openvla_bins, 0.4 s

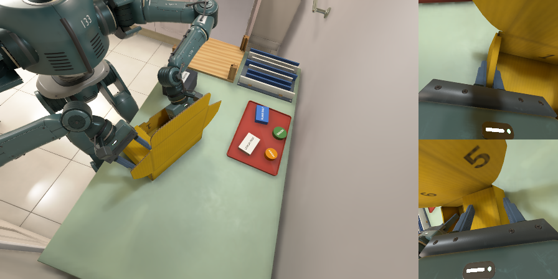R -204 56 642, 54 53 65, -66 75 -6, 64. L -66 -43 799, 29 76 58, -67 60 -45, 9. Base. Camera 1554, 12 -51 -85

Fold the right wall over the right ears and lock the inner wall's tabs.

129 134 143 98 103 140 150 128 128 128 128 128 128 0 128 128 128
